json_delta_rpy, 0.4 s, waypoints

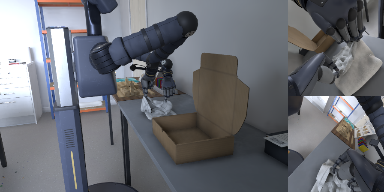R 309 56 122, 0 0 -100, 1 100 0, 0, tips 15 40 123, 17 54 124, 7 45 63, -10 43 56, -22 42 51. L 431 56 76, 0 0 -100, 29 96 0, 0, tips 15 -41 123, 17 -53 124, 6 -45 63, -10 -43 56, -22 -42 51. Base. Camera -38 -1119 433, 27 93 -25, 96 -28 -4

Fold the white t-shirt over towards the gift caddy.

{"right": {"position": {"x": 1.3, "y": 25.2, "z": 23.2}, "rotation": {"roll": 0.1, "pitch": 0.0, "yaw": 0.0}, "thumb": {"thumb_x": 4.1, "thumb_y": 30.8, "thumb_z": -16.1}, "index": {"index_x": 5.9, "index_y": -28.9, "index_z": -16.3}, "middle": {"middle_x": 0.0, "middle_y": 0.0, "middle_z": -0.2}, "ring": {"ring_x": -0.5, "ring_y": -0.5, "ring_z": 0.6}, "little": {"little_x": 0.4, "little_y": 0.0, "little_z": 0.0}}, "left": {"position": {"x": 2.1, "y": 21.2, "z": 20.7}, "rotation": {"roll": 0.2, "pitch": 0.0, "yaw": -9.6}, "thumb": {"thumb_x": 3.2, "thumb_y": -20.7, "thumb_z": -9.1}, "index": {"index_x": 3.9, "index_y": 19.4, "index_z": -9.3}, "middle": {"middle_x": 0.0, "middle_y": -0.1, "middle_z": 0.0}, "ring": {"ring_x": -0.1, "ring_y": -0.3, "ring_z": -0.2}, "little": {"little_x": 0.6, "little_y": 0.9, "little_z": 0.6}}}
